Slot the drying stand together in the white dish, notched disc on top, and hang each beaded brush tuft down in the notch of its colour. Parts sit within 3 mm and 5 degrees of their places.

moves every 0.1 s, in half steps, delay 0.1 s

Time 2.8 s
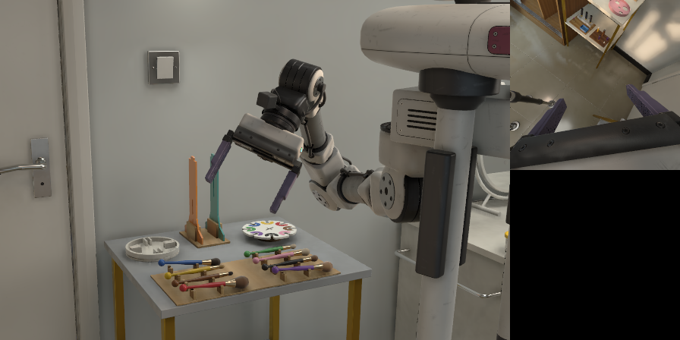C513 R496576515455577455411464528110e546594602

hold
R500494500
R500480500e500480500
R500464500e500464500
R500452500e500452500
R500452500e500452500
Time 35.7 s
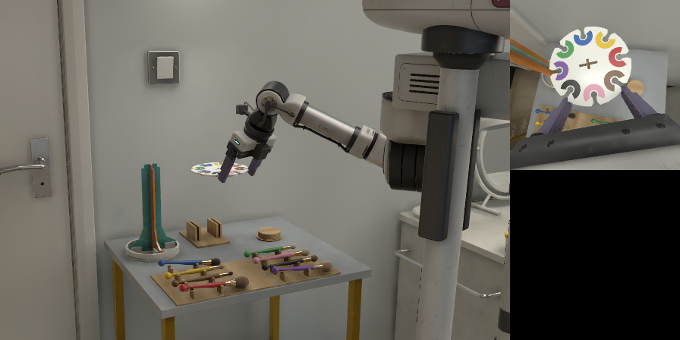C513 R487595641463587534569501572090e588581603

R420436463502506501500
R414446462500508500500e412460517
R407464463500510500500
R403480461501512503500
R405498462502520501500
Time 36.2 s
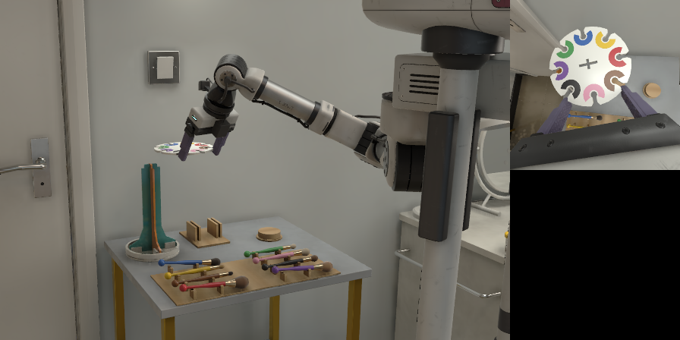C513 R463583631466587537575501567090e565570607

R410512465502528501500
R425522472502532501500
R444526479502530501500
R468522489499520502500
R487516494499510502500
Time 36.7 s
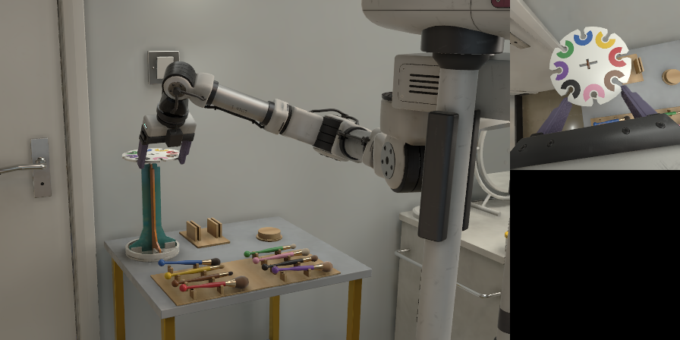C513 R446588624476587544589501546090e545568603

R498508499
hold
hold
hold
R500504500
R501506498
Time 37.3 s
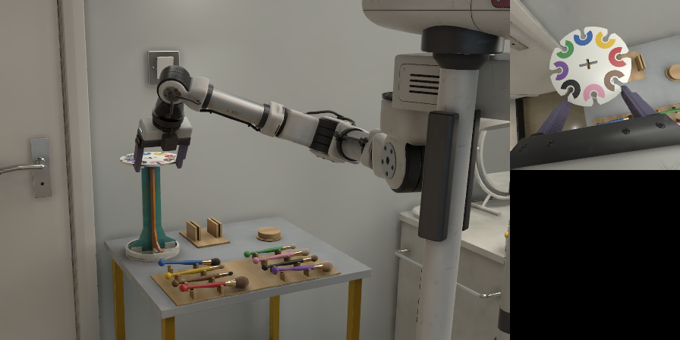C513 R446589624476587544589502545090e545569603

R501508498
R501508498500498500500
hold
hold
hold
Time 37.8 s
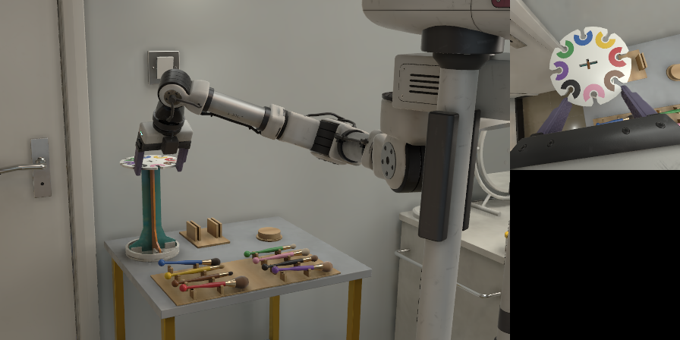C513 R446591624476587544589502546090e545570603

hold
R502498501
R502500501
R499502502
R497504501
R498506499
hold
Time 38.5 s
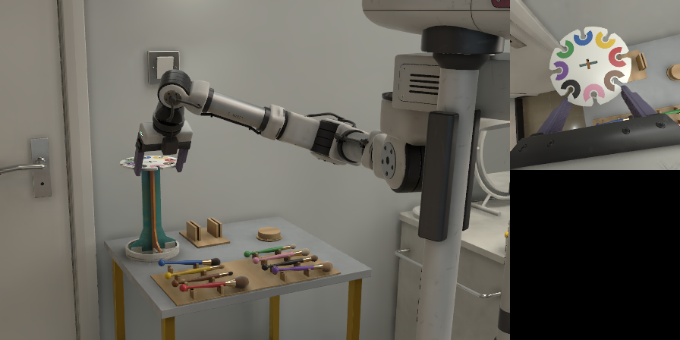C513 R446592624476586544589502546090e545570603

hold
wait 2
R500500500
R499502502
R499506502
R500506500
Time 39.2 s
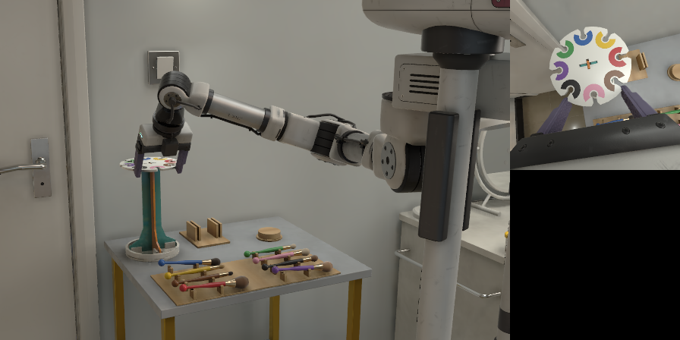C513 R446592624476587544589502546090e545570603

R500506500
R500504500
hold
hold
R500500500500500500510
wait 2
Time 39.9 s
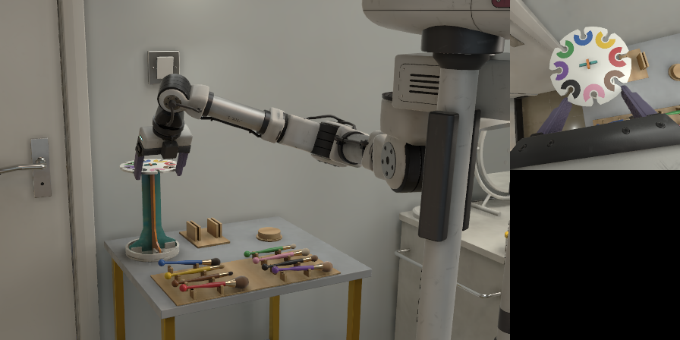C513 R446594624476587544589502546090e545571603

hold
hold
hold
R501498498500498500500
R505488494499496497500
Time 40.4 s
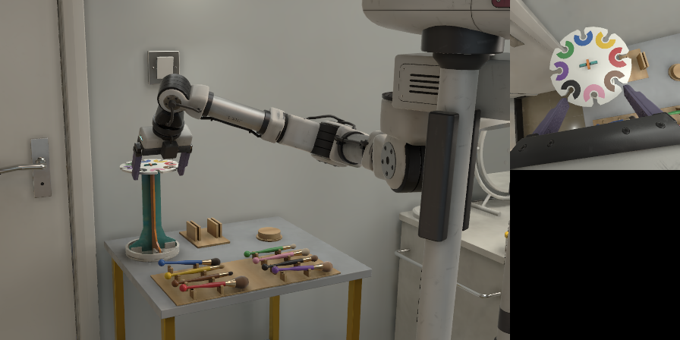C513 R445594624476587544589502546100e545571603

R511474487499490493460
R520462477497482487460
R532458471497474483460e514460507
R540472473495470482500
R545490477495468479500e541454511
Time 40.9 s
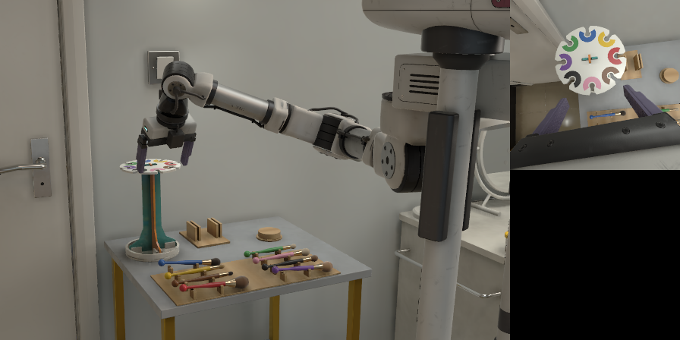C513 R451586619478589539580494559100e549564605

R544512484495466479500
R543524485495466479460
R546538489495468478460
R549540491495468478467
R555546493494470475500
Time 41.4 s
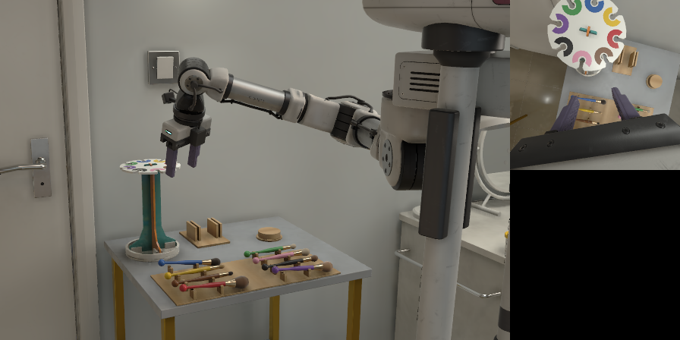C513 R463591615485594530557483581060e558561607

R558550495494472475500
R560552496493472474500
R562554497494472472500
R561554499494472472500
R557554501493472474500
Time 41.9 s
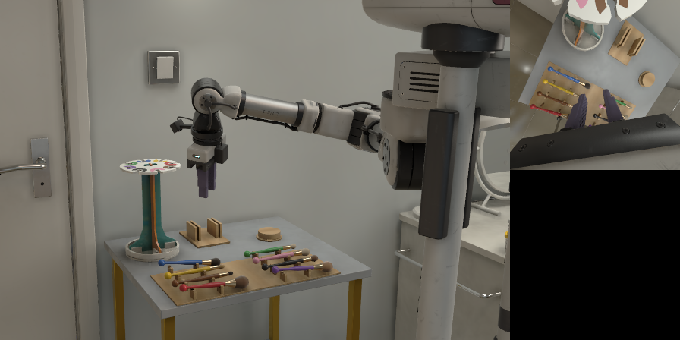C513 R478604614501597523529478593030e567564607

R552554503491472473500
R547554503492472471500
R540554504494474472500
R532552507493474474500
R524550510493472474500
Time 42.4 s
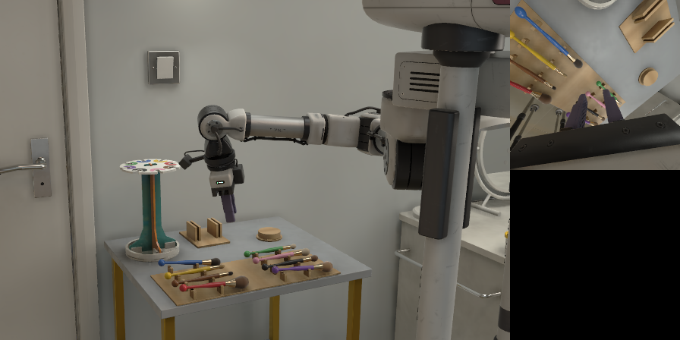C513 R491619615519596519499481598030e569566607

R517548511493472474500
R509546513493472474500
R505544516491472473500
R502540514493470474500
R503536513492472476500
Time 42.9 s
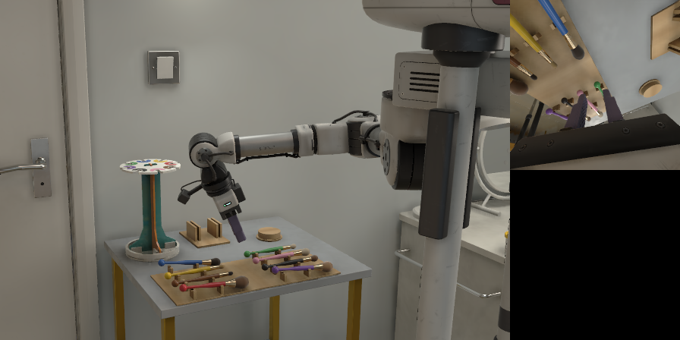C513 R494631618537591520470492595030e561567607

R505526509494478481500
R504518504495484487500
R504508502498490495500
Re478424500
Re478422500
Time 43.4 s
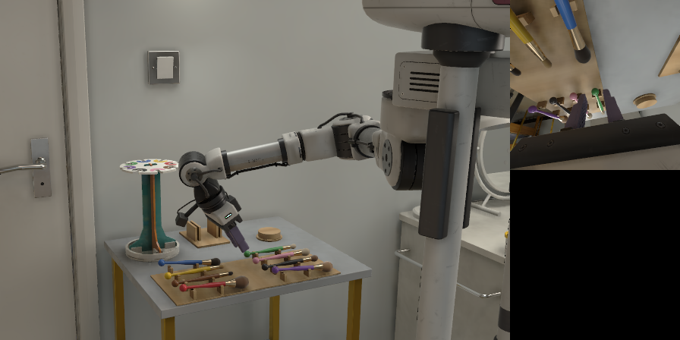C513 R495637620545587523455500589030e557568606

Re476424499
Re476424499
Re476424499
R498500499
Re474424498
R498502499
hold
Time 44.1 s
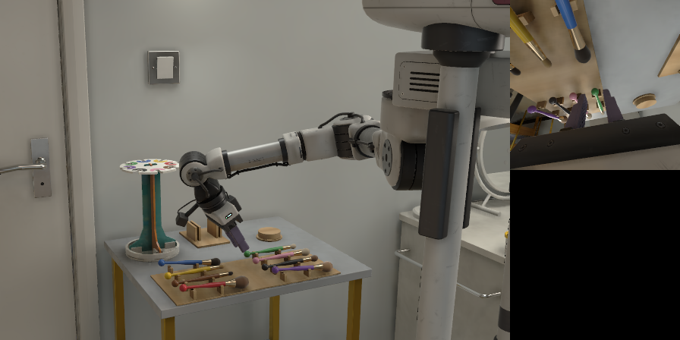C513 R494637620544587523455500589030e557568606

Re476426499
Re476424499
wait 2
R502506501499500502500
R504514502498500504500e504490502
R509522504e504484502
R513524506e504476502
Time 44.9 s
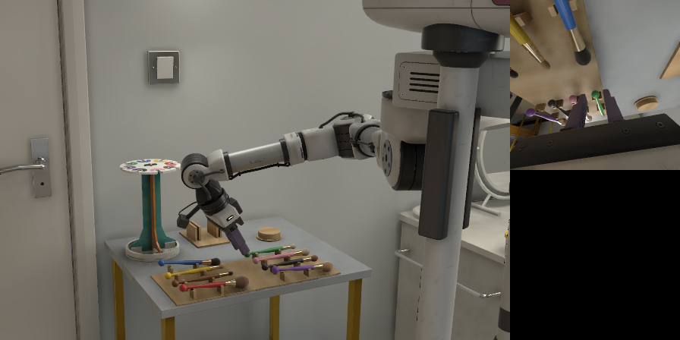C513 R495639620543587522455500589030e557566606

R511520505e497478501
R505514503e496484500
Re500492500
R502502501
hold
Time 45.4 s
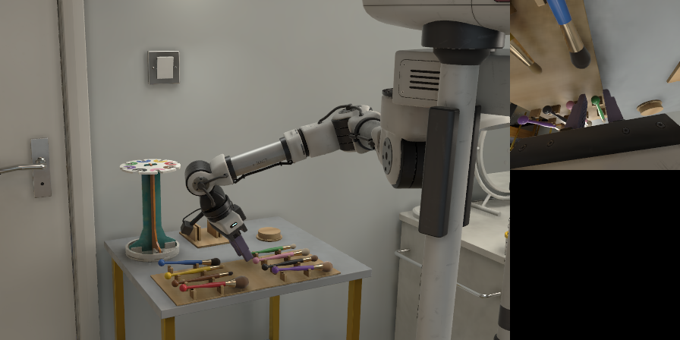C513 R497643621543588522455500589030e557563606

R500498500499502502470
hold
R500500500500500500500
hold
hold
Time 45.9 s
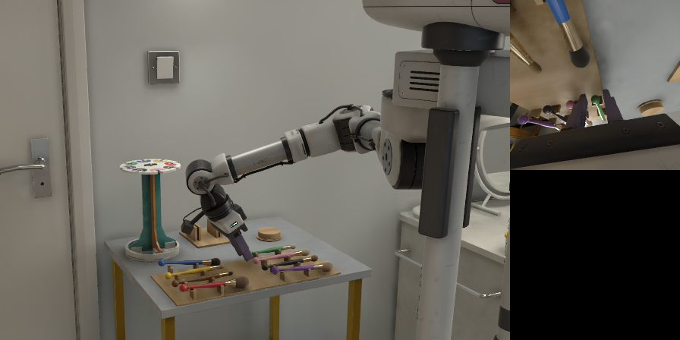C513 R497642621543588521455500589015e557563606

hold
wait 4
R502500501
hold
hold
hold
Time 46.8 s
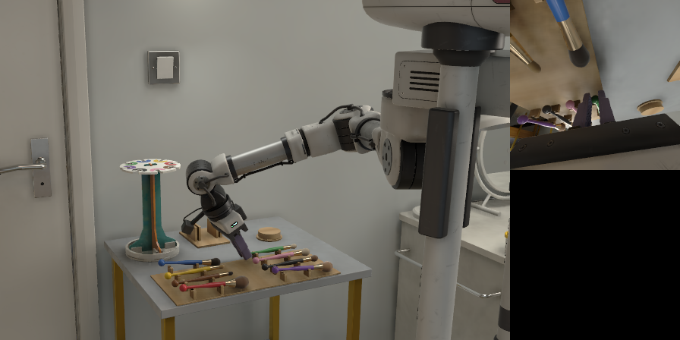C513 R497642621543588521455500589014e558563606

R500486500499500502500
R499470502498502508500
R493446510496504518500
R488428521494506526500
R482418531493508532500
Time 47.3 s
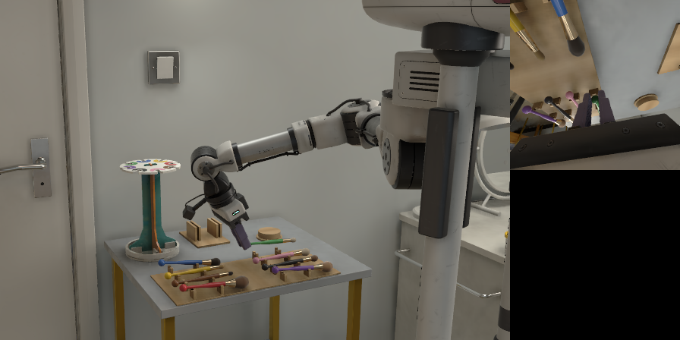C513 R496632623533593518458497591013e564558607

R477416538491508536500
R472416544493508537500
R468416547493506537500
R466420550494506535500
R462422555494506535500
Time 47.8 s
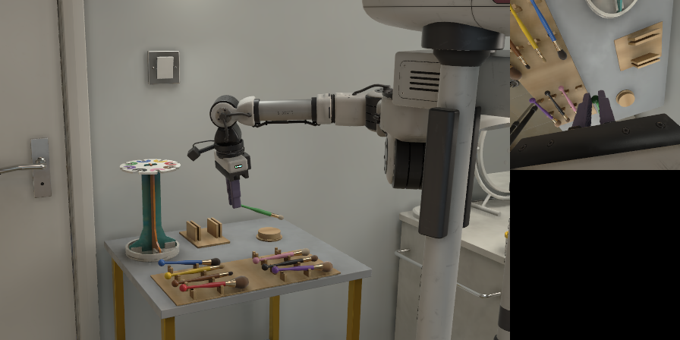C513 R488610635502599510466491593013e575552607

R454428557493506532500
R451432558494506530500
R443438557497506530500
R439442557497506530500
R430448552496506531500
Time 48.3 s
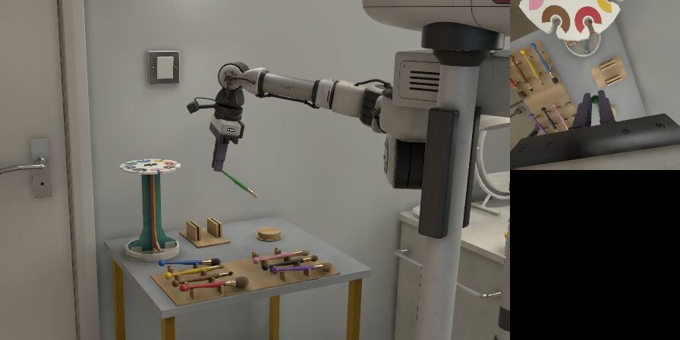C513 R475592650475597505474488596013e569551607

R421456548495506533500
R413464540492506534500
R408474528491506536500
R404484519490506538500
R403488512490506538500
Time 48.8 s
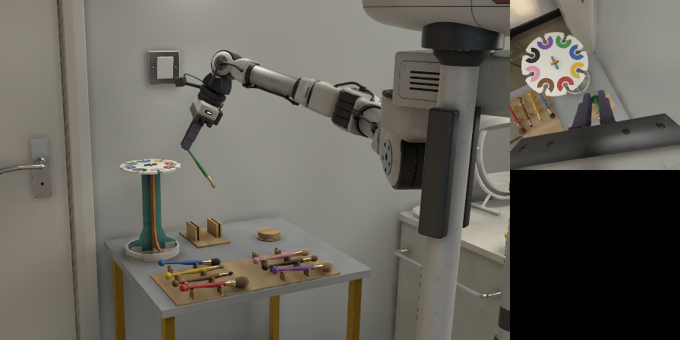C513 R452583659446584500483489598013e554554606

R401494502490508538500
R398500494490508538500
R401508484489506535500
R404512473490506533500
R419514456490506529500
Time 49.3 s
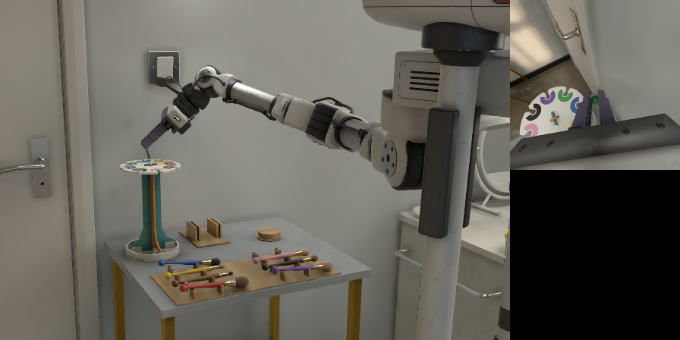C513 R427583657422563497491495599013e541563602

R436516444490506524500
R463518444493504519500
R481518448494502513500
R498514463496502509500
R505508480498502508500
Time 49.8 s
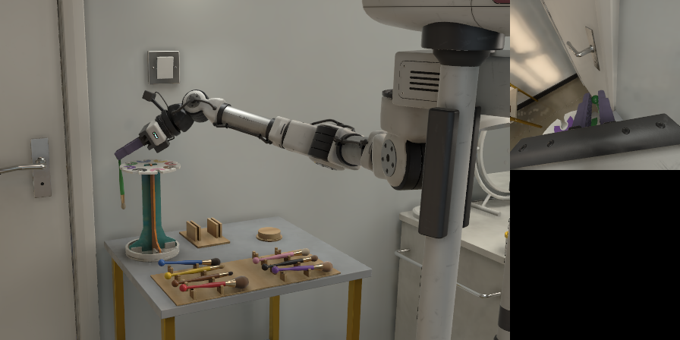C513 R418587644414550497496500600013e546574603

hold
hold
hold
R504500497
R508498497
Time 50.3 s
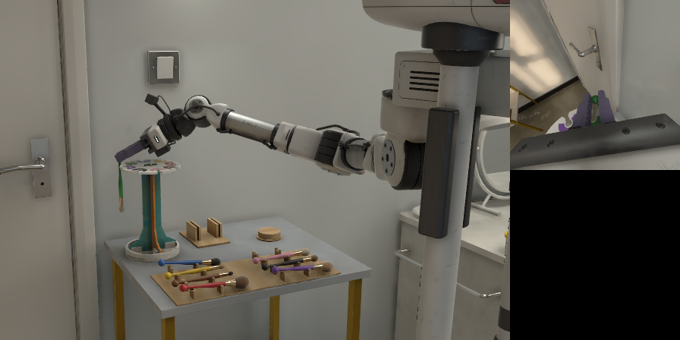C513 R418587643413548497496500600013e548576603

R515500496
R521500495e521512503
R521500493
R521500493
R519502494
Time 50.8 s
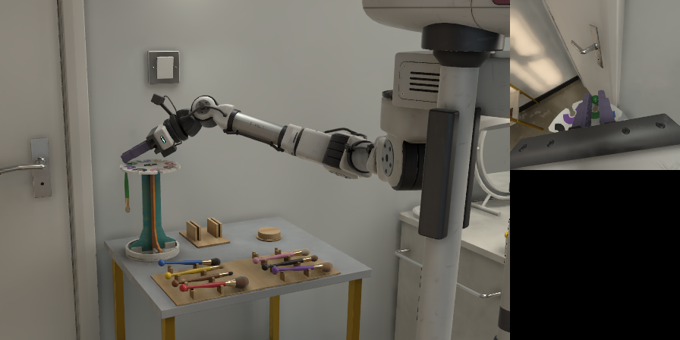C513 R423587642413548497496500600013e554578604

R513504495
R507504499
R503502499
hold
hold
hold
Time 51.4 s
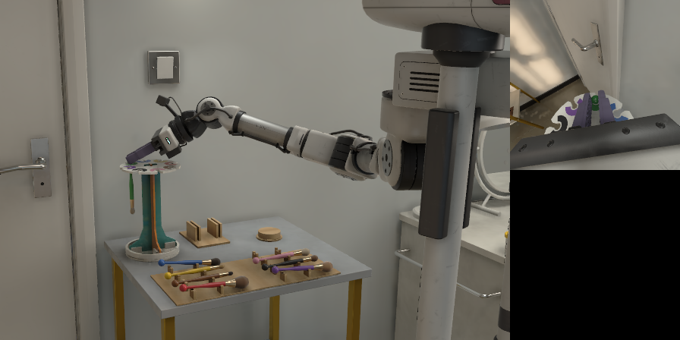C513 R425588641413548497496500600013e556579604

R500500500500500500512
hold
hold
hold
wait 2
R503494499500498496500
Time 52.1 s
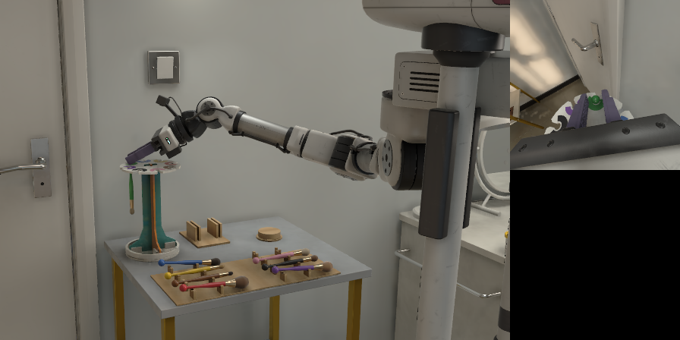C513 R425588641413548497496500600025e556579604

R512484499503498490500
R521470488504496482505
R535458470506494474500
R542454451509492469500
R543460434511490465500
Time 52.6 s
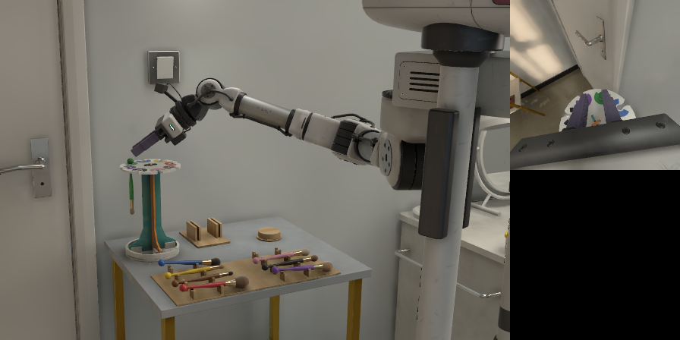C513 R432580635423563496491496600025e558566606

R536476422509490464500
R529494418509490464500
R523512418509490464500
R519528416509490464500
R516544419509492464500
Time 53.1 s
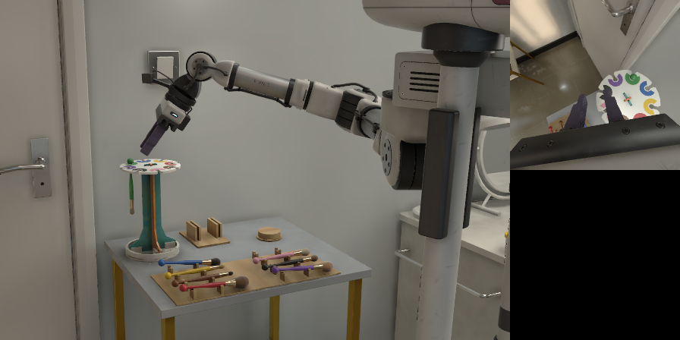C513 R439580614447585497481492598030e557552606

R515556425509492464500
R513564437509492464500
R512572448506490465500
R511578461506490465500
R511582472509492464500
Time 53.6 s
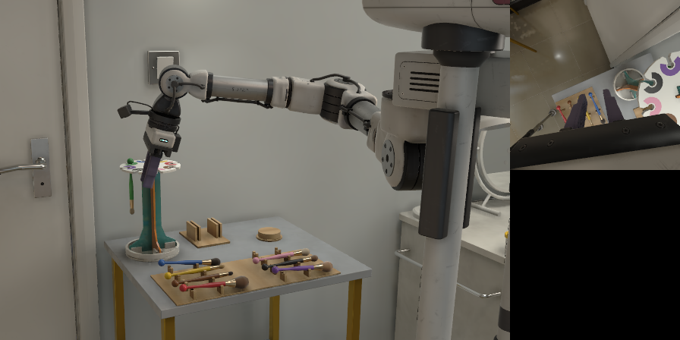C513 R443597598477597500470492595030e546548603

R509584482511492465500
R508586488509492464500
R510586494509490464500
R511584496509490464500
R509578500510492467500
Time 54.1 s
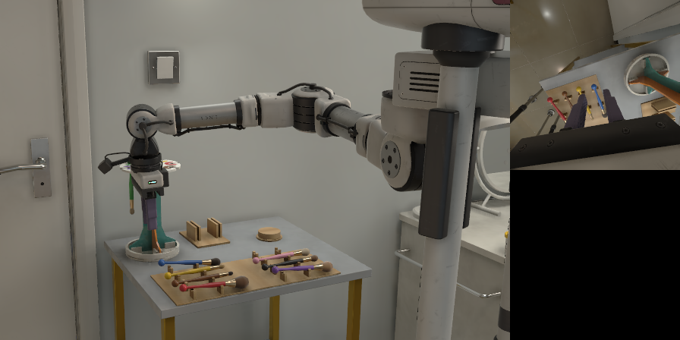C513 R445620595509599508461496592030e530553597

R508568502510492467500
R507550504508492470500
R506532501507494477500
R504516502504496487500
hold
